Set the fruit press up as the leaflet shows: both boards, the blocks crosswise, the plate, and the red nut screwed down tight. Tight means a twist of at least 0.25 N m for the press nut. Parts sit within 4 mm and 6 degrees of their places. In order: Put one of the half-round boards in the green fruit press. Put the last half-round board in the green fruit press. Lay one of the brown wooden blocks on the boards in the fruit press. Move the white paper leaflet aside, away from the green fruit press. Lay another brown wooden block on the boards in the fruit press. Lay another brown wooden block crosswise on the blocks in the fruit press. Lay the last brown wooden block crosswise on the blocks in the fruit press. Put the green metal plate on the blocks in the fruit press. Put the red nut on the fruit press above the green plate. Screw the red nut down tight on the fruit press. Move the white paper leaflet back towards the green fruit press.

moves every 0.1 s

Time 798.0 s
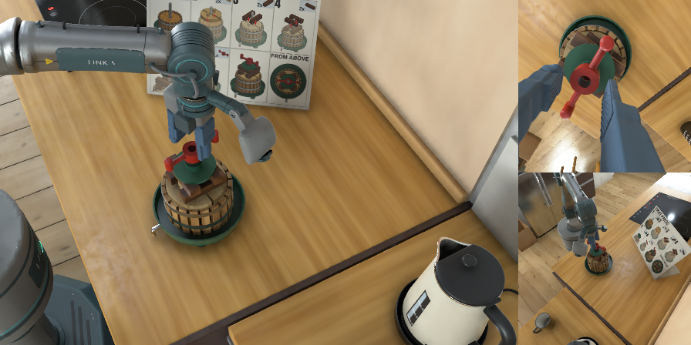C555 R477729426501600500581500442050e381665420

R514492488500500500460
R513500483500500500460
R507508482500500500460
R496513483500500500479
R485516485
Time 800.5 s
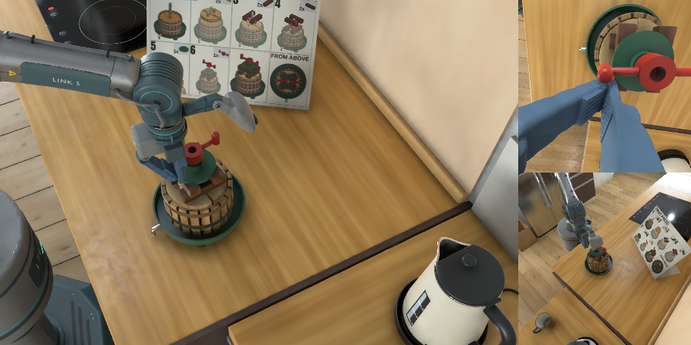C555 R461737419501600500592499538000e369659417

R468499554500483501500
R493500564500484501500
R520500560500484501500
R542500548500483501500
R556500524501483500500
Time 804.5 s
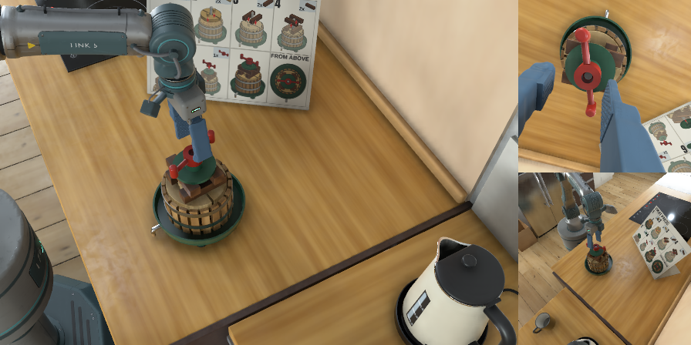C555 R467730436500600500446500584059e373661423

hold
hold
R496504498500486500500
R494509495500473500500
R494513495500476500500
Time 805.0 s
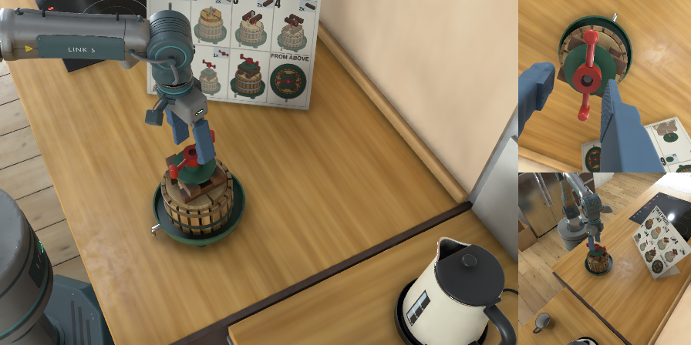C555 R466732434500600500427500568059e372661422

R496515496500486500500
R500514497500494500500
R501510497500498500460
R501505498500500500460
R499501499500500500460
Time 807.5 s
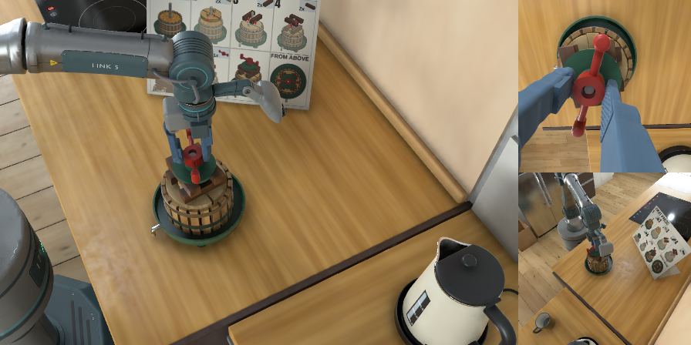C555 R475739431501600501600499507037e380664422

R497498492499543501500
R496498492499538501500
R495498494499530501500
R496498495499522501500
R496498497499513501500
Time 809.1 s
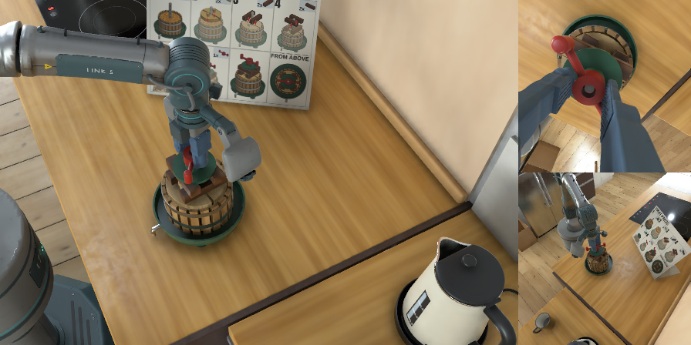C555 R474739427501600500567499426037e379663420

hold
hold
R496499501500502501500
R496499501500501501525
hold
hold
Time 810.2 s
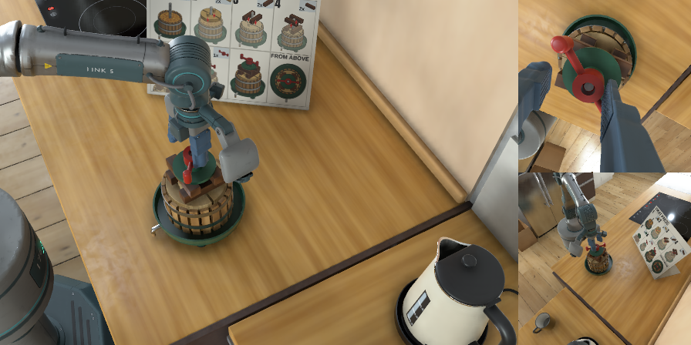C555 R474736426500600500565500424062e379664420

R500465499
R500462500
R500463500
R499475500
hold
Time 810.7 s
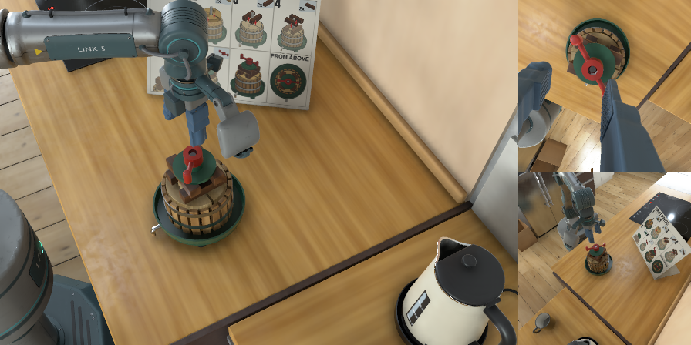C555 R474719426501600500565500424062e379664420

hold
hold
hold
hold
B499503500
B497514500
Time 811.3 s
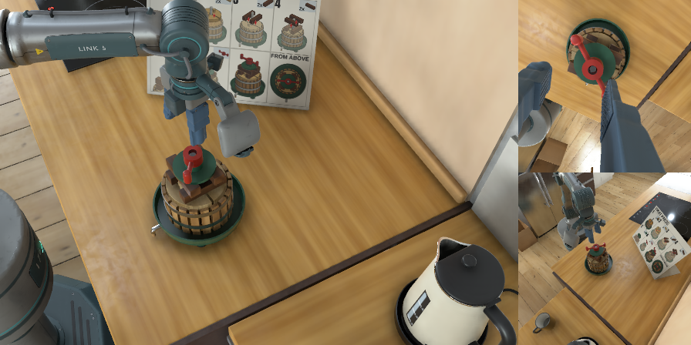C555 R474719426500600500565500424062e379664420

B494529500
B491542500
B488551500
B487556500
B488556500
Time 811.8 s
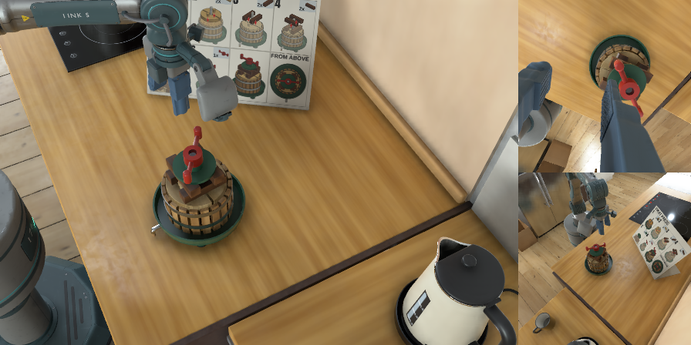C555 R463719447500600500565500424062e369664441

B489552501
R500499499 B490542501
B493529500
B497514500
hold
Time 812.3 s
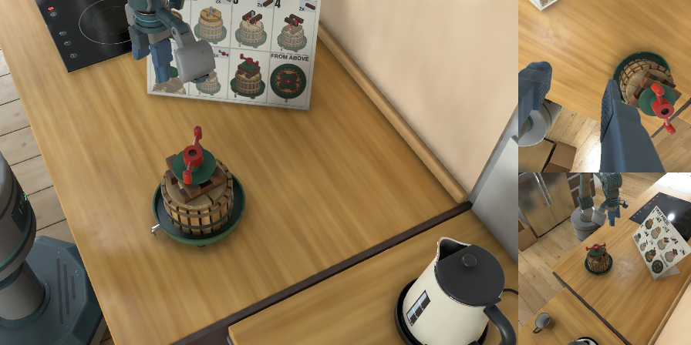C555 R455719465500600500565499424062e361664459

hold
hold
hold
R493502506499484496500
R488506511497467493500
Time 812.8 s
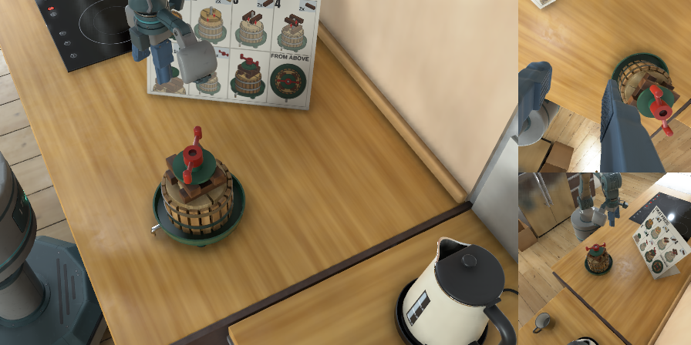C555 R455720465502600500572498430062e359663459

R483505515495460492500
R484505515494461492500
R485506514493461492500
R486506514492461493500
R485505514491462493500
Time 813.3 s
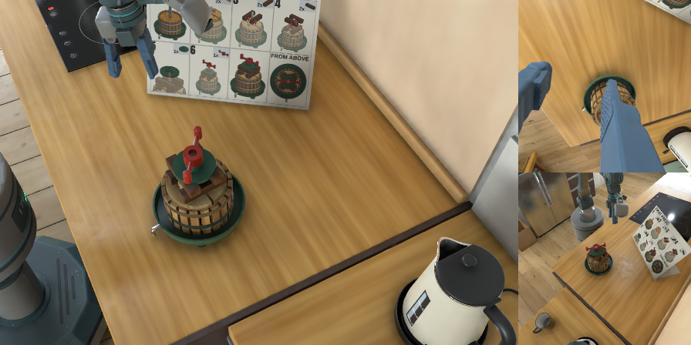C555 R447723473519598494598481498062e341657460

R485505514490462494500
R485505514489462494500
R485506514488463495500
R485506514486464495500
R485505514485464495500
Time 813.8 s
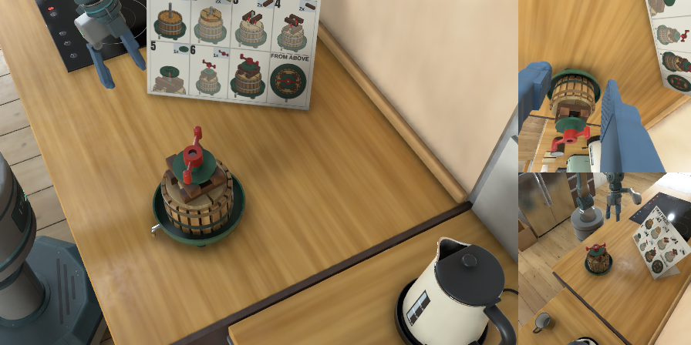C555 R439727480534593491572480566062e327654459

R485505514484464496500
R485505513482464496500
R485506513481465496500
R485505513480466496500
R486505513479467497500
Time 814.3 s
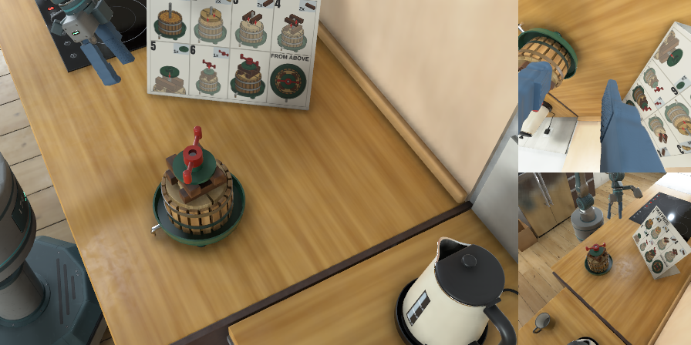C555 R432730488550586487513508599062e317653456

R487506514478468497500
R489507515477468498500
R490507516476469498500
R493507516475470498500
R495508517474471498500
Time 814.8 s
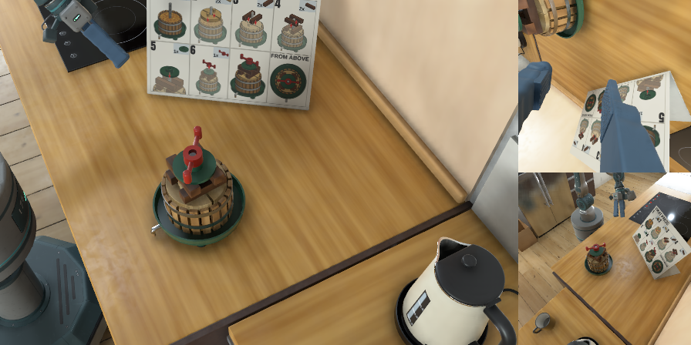C555 R427735496563576483459550576062e314653455

R497509518473471498500
R499510518472472499500
R500509518471473499500
R500509519470474499470
R500509519469476499500
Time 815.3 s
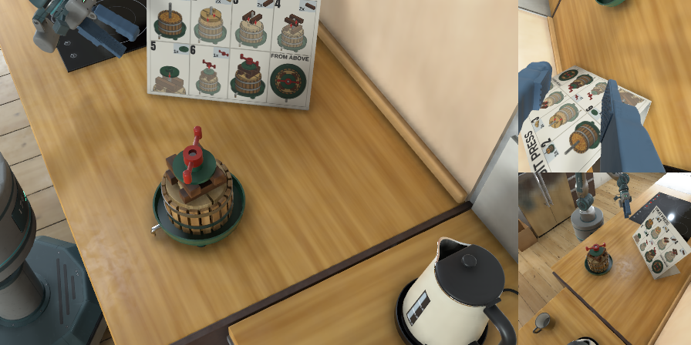C555 R426740507574564481437577511059e320653460

R500510519468477499500
R501510519468477500500
R501509518467478500500
R500509518466480500500
R500509519466481500500
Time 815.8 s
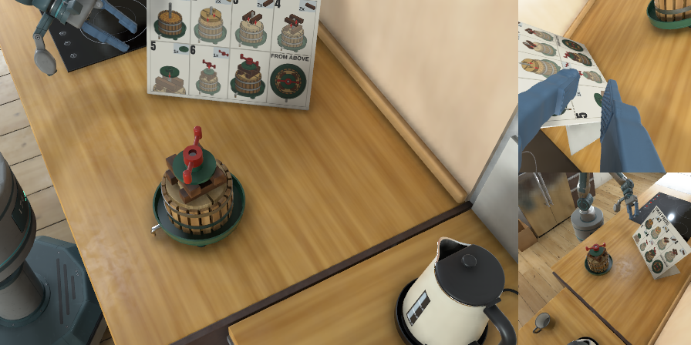C555 R427746517583551478447560440032e328655472

R500509519465482500500
R500509518464483500500
R500509519464484500500
R500508519464485500500
R500508517466487500500
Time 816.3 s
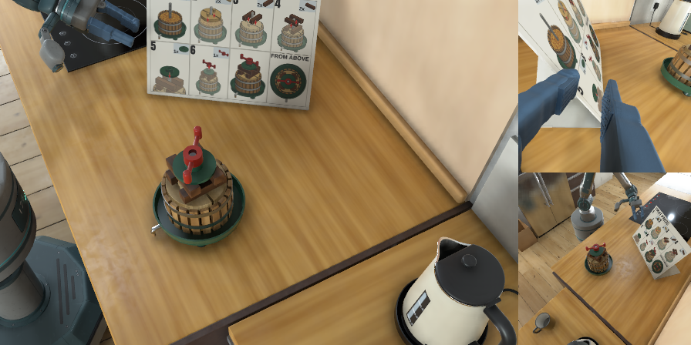C555 R427751528590536476473504404032e334660488

R500507515469489500500
R500506512474492500500
R499504510479494500500
R499504508481495500500
R500503507483496500500
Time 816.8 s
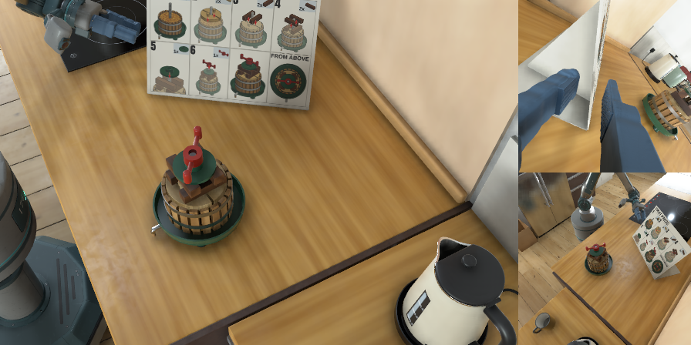C555 R428755535594525475487458410032e338666499

R500502504490497500500
hold
hold
hold
R509501496500501500500
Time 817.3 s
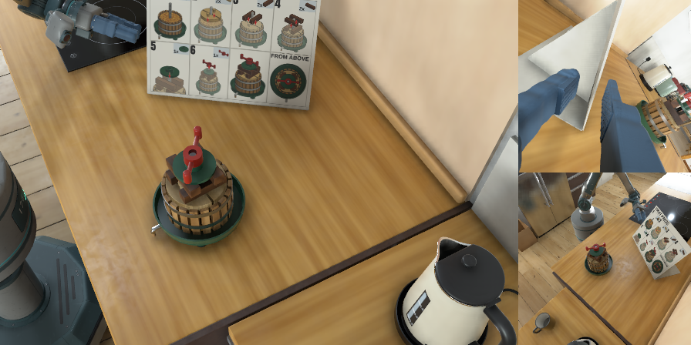C555 R428756537594522476490450414032e339667501

R519504493
R523506492
R520505494501501500500
R514504498
R509504502
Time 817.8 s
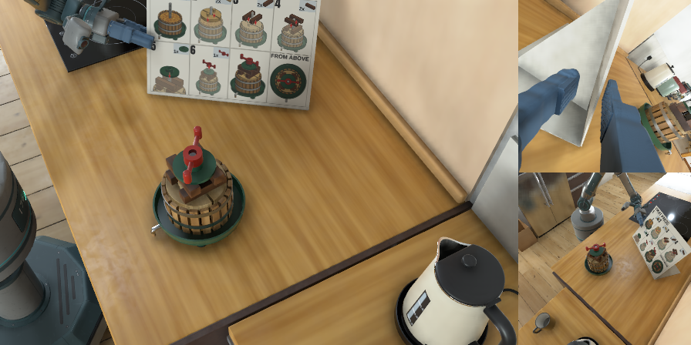C555 R438759535594523474488451414032e345670502

hold
hold
hold
R500498499500500500468
hold
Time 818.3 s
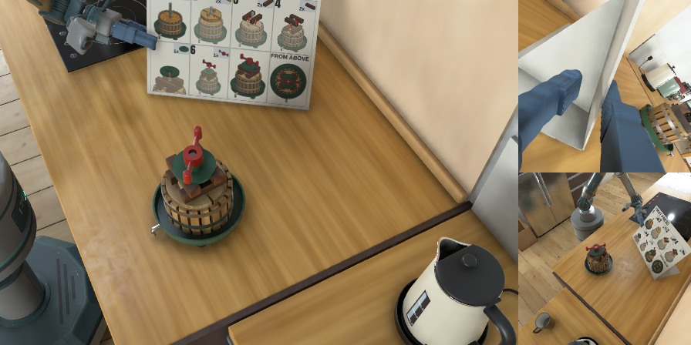C555 R439760535594523474488451414020e346670503

hold
hold
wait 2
R499497499
R499491499
R499484499
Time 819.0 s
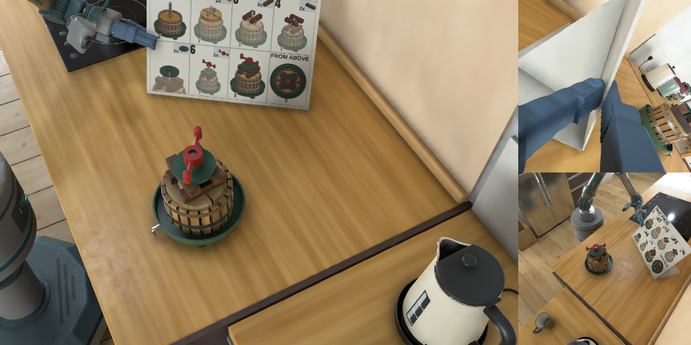C555 R439759535594524474488450414002e346670502

R499478498
R499477498
R499484499500500497500
hold
hold
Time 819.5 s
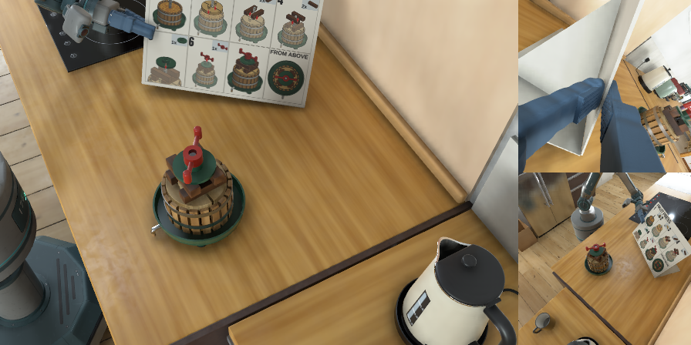C555 R439751535594523474488450414003e343667498

R499498499
R500497499500501498500
R507497502500506498500
R515498505500512499500
R521499506500516499500
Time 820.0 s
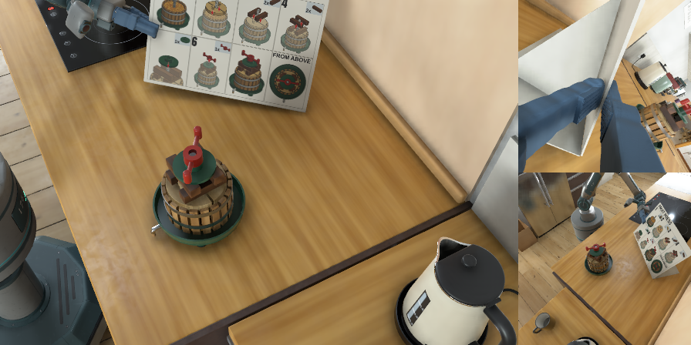C555 R443751537591523465481450416003e346670502

R522499505501516498500
R522498505501515498500
R523497504500515498500
R525498504500515498500
R527498504500515498500
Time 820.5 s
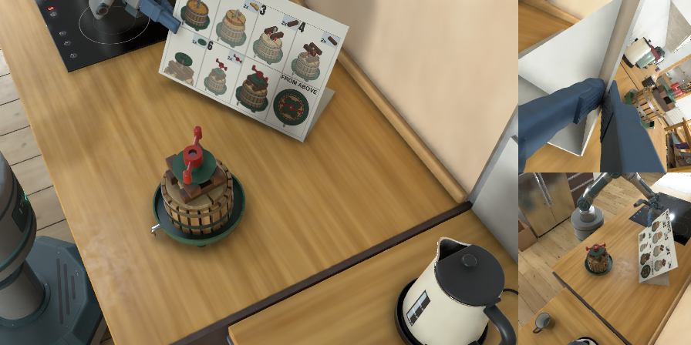C555 R456751540576524440456451425003e358684515

R529498504499515498500
R529498504499515498500
R529499502499514498500
R526500501500512498500
R517506499500507497500
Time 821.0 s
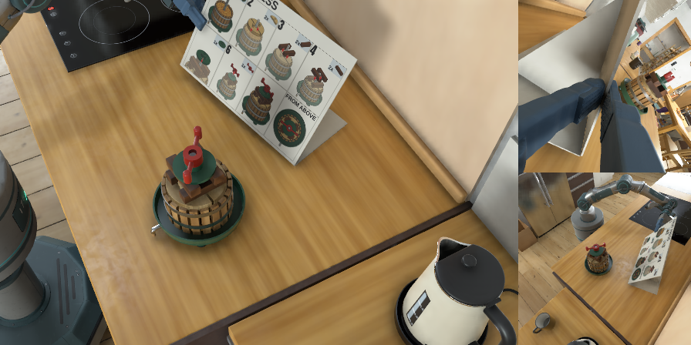C555 R471752542556524421437450440002e374709524

R507512499499503498500
R501513499
R500513499
R499511498
R499509498
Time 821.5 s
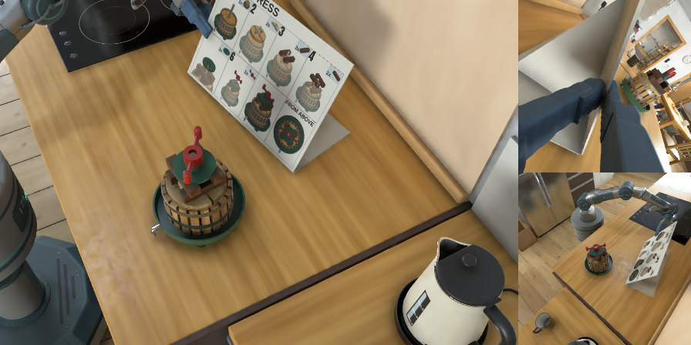C555 R473759542555520419434450443002e377717527

hold
R500501499503499502500
hold
hold
R500501499502500501526
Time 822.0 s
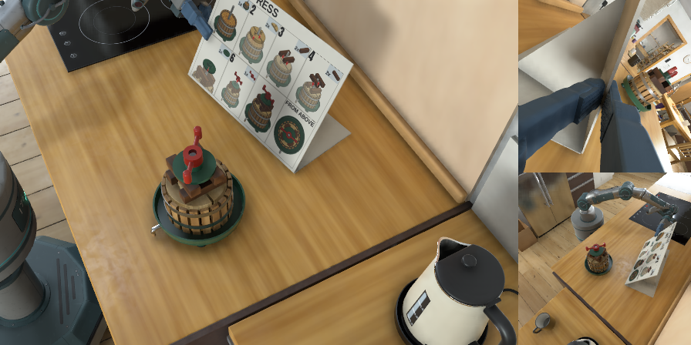C555 R473760542555520419434450443002e377718527

hold
hold
hold
hold
hold
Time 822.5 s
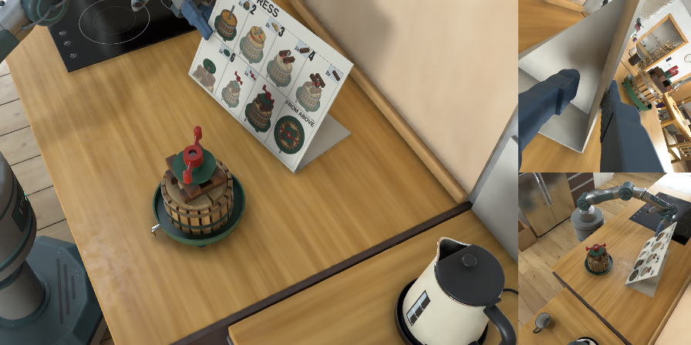C555 R473760542555521419435450443032e378718527

R498500499
R494497500
R490494503
R485490510
R482490516501500501500
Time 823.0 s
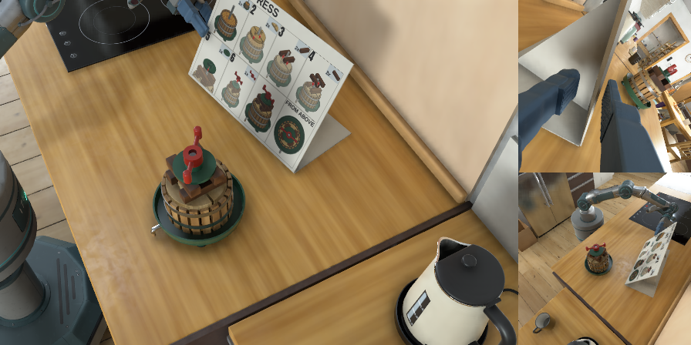C555 R470758544555522419435451442032e375716528

R481488514504500501500
R481486504507501501500
R481481489513502502500
R481479476518503503500
R481476467521504504500
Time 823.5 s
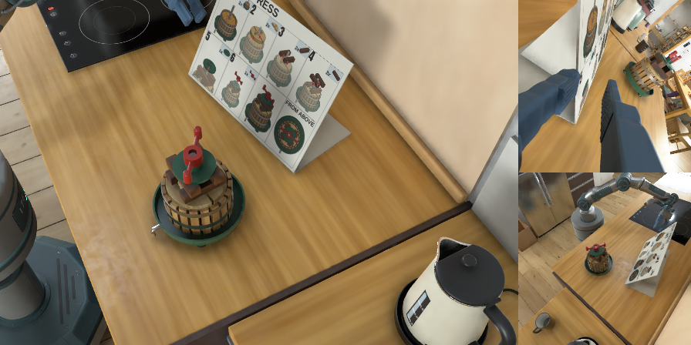C555 R460751544552538424435460436032e368700522

R480477466522505505540
R480479467523506505540
R480481467522507505540
R481482467521507506537
R481483467521508506500
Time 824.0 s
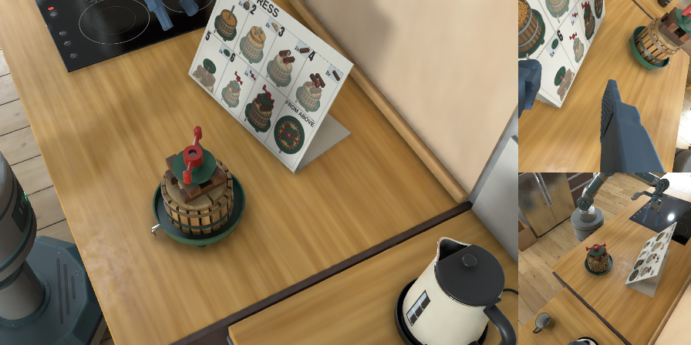C555 R450741526541569441431481430072e358674499

R480484467521509507500
R479485467521509507500
R480486468520509508500
R480486468520509508500
R480486468519509509500
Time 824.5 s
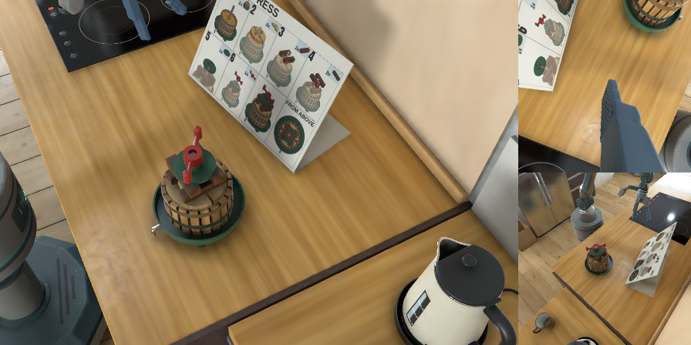C555 R440733509523591466422497438090e347661478

R480485467518510509500
R480485469518510509500
R481486471517509510500
R483487474514508509500
R487490479511507508500
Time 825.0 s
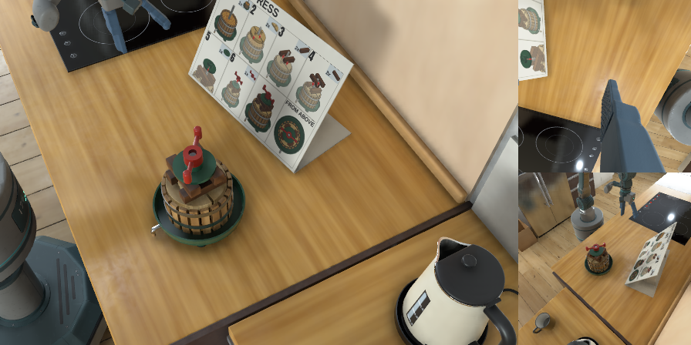C555 R430726494504600495412501452090e338656464

R492493488506504505500
hold
hold
hold
hold
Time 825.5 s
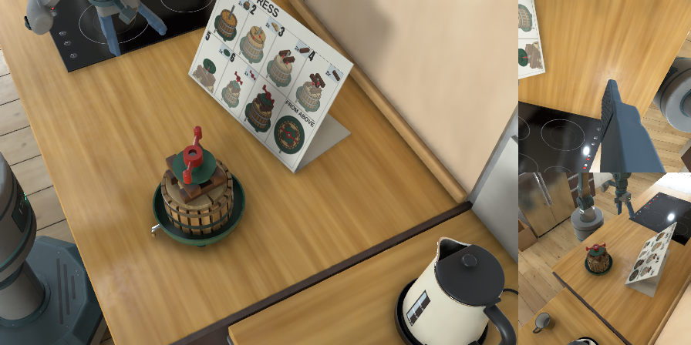C555 R428725491500600500411500455090e338656463

hold
R498500499
hold
hold
hold
hold
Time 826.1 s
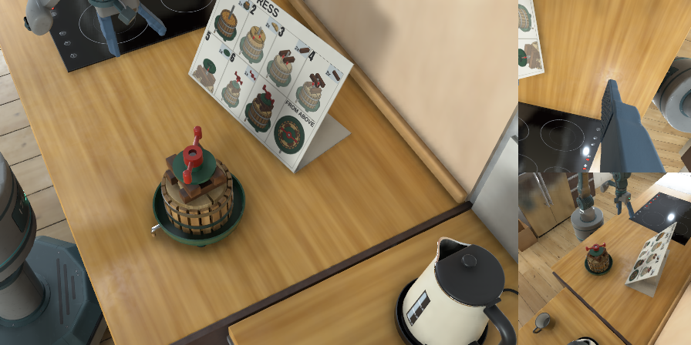C555 R428725491500600500411500455090e338656463

hold
hold
R499499499
hold
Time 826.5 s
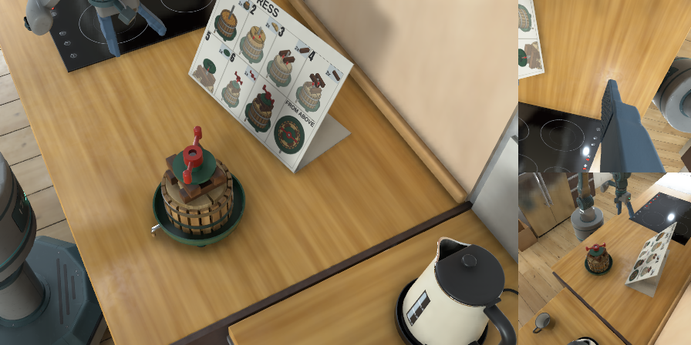C555 R428725490500600500411500455090e338656462

hold
R499499500
done
